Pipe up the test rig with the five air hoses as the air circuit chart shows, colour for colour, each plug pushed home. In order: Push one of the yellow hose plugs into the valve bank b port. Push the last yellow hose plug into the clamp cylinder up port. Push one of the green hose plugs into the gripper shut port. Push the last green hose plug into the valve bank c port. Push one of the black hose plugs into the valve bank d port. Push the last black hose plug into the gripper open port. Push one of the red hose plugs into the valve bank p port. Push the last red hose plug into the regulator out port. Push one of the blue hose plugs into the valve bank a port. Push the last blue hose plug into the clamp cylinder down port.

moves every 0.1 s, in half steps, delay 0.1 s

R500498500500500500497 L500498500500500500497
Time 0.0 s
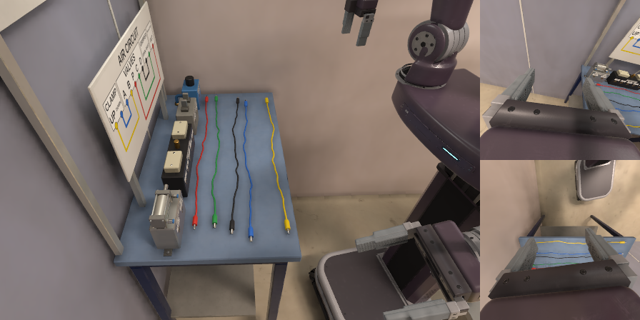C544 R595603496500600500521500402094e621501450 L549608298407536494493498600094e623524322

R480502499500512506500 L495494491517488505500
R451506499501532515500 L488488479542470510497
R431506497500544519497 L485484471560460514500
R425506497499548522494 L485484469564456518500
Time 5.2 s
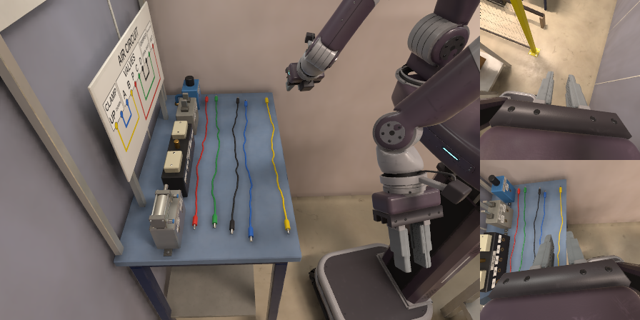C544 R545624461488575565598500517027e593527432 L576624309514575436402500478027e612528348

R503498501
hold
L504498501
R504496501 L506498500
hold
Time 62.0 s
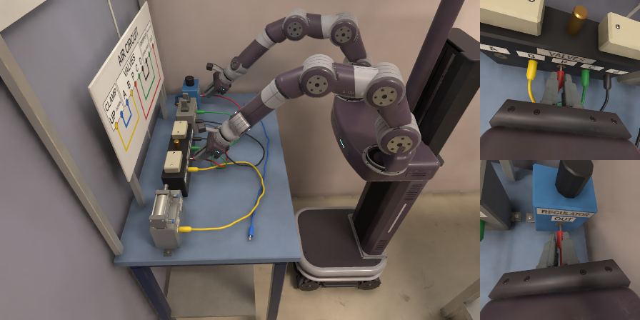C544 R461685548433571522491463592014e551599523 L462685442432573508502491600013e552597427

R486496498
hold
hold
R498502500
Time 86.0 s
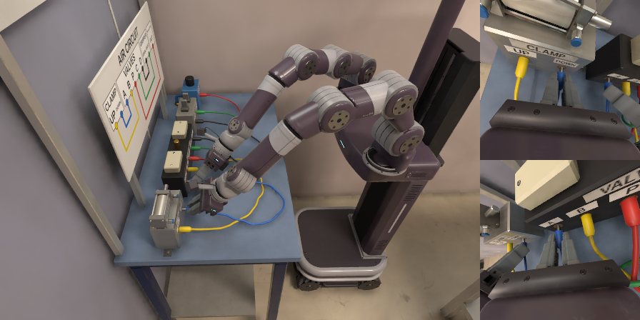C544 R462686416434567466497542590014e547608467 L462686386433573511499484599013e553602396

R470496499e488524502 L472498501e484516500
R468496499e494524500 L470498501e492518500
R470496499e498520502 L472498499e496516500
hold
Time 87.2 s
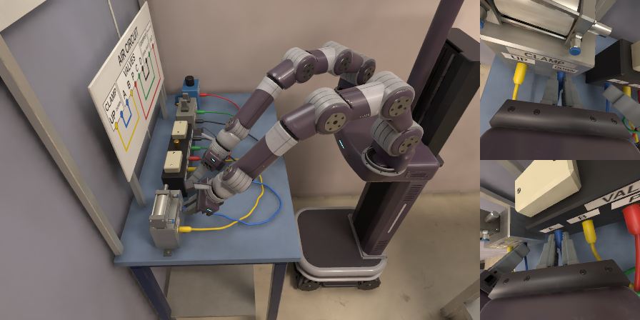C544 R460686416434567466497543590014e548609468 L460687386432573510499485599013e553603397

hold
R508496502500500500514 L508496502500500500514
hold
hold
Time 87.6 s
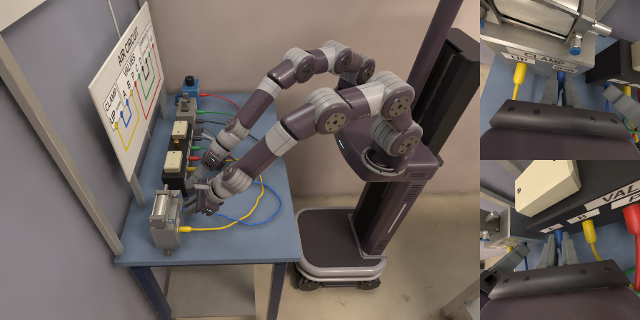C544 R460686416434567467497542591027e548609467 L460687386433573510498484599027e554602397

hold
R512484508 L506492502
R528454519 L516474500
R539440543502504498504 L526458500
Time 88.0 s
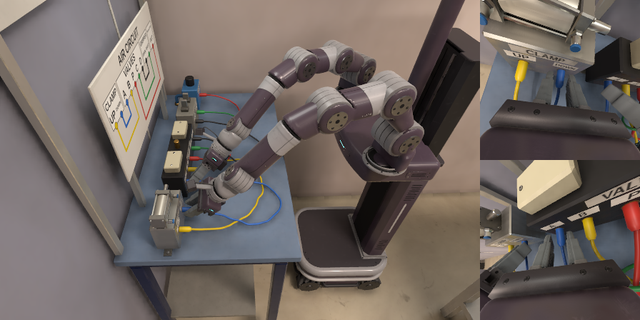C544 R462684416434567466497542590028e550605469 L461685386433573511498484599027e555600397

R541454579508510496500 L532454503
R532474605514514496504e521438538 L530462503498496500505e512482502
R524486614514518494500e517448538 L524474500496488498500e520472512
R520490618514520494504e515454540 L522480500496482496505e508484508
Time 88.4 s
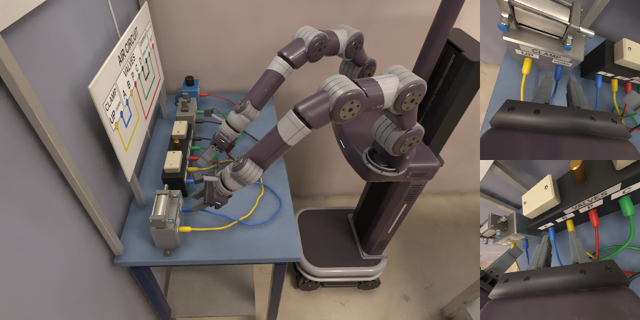C544 R469675433433570476505537593036e556592477 L467677385432573508496485599032e561593398

R522492620516518494500e508478522 L526482500496480496500e512466516
R524490620516518494504 L528482501494480496504
R524490622516518494500 L530484501494480496500
R522490622516520494504 L528486501494480496505
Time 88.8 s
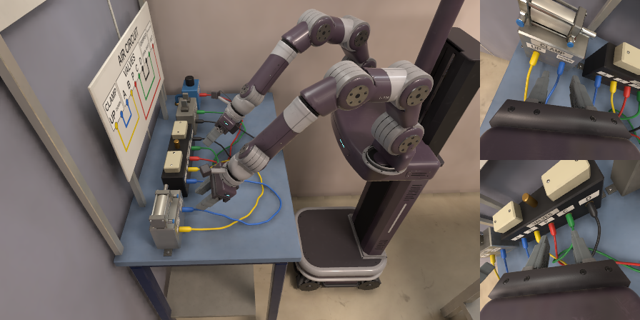C544 R473672458433574492518527595044e560584486 L472673385434575496482489598041e564586402

R522490622516520494500 L528488503494480496500
R522490618514520494504 L528490503494480496504
R522490618514518494500 L528488501494480496500
R522488620516518494504 L528488501494480496505
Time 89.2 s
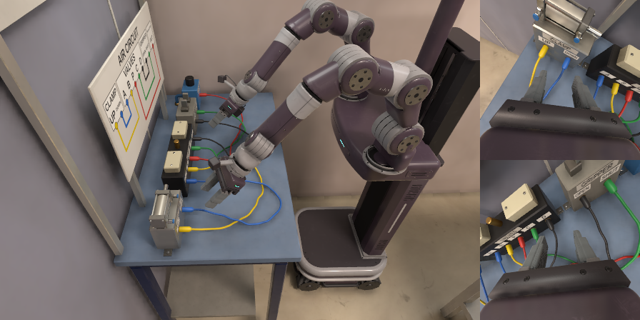C544 R477670483436577508532516593052e563579494 L478671385437576483467493594050e564578405

R522488620516520494500 L528488501494480496500
R524488618516520494505 L530488501494480496505
R524486618516520496500 L530490501494480496500
R518490592512516496500 L524492500494484498500
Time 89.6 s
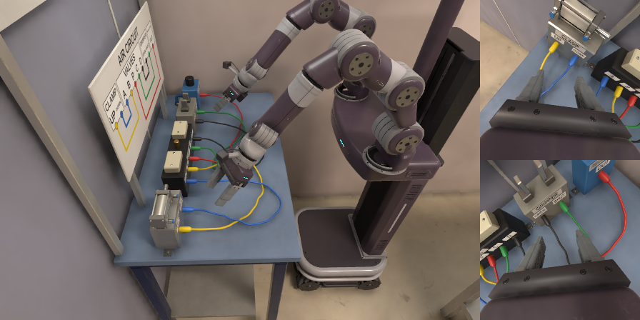C544 R482668507441577525544505590061e566575502 L483668385442576471454498589060e565573409

R511494548508508498500
hold
hold
R502498500
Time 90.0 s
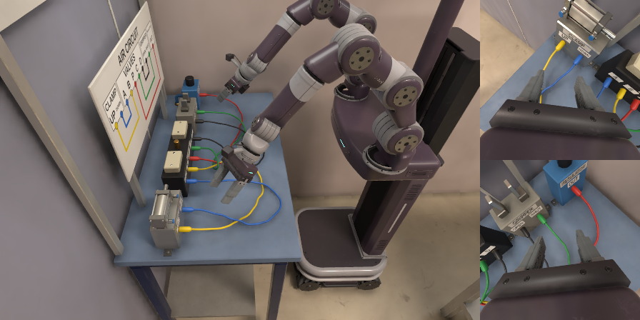C544 R484667516444577531548500587061e566575504 L485667385444576466449500586060e565572409

hold
hold
L504496500
R504498500
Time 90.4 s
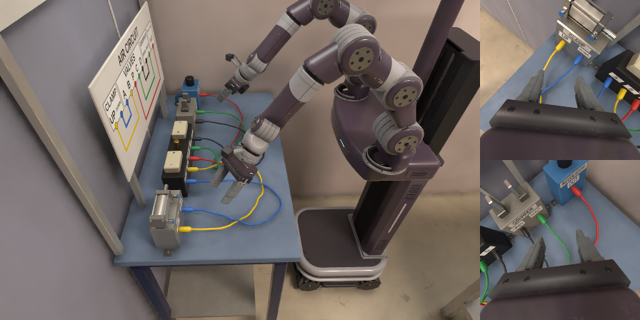C544 R484667516444576531549500587061e566575504 L485667385444576467449500586060e565572409

hold
hold
hold
hold
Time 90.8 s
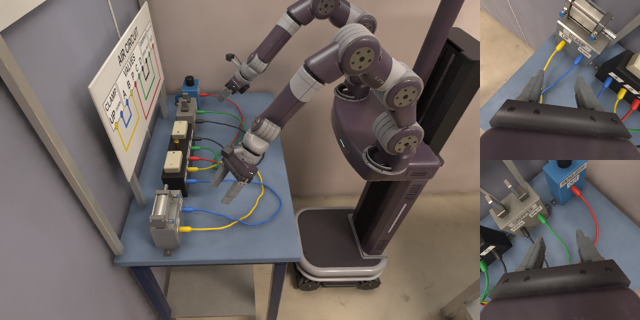C544 R484667516444576531549500587061e566574504 L486667385444576467449500586060e565572409

hold
hold
hold
hold
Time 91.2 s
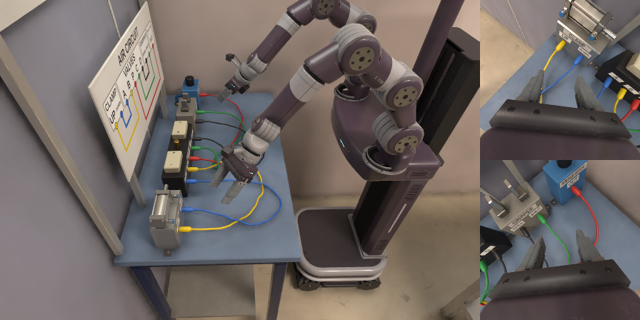C544 R484667516444576531549500587061e566574504 L486667385444576467449500586060e565572409

hold
hold
hold
hold
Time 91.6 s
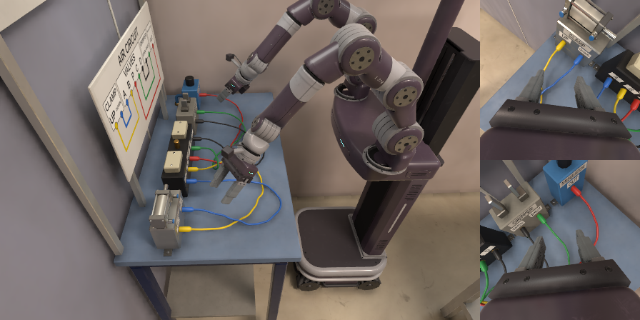C544 R484667516444576531549500587061e566574504 L486667385444576467449500586060e565572409

done
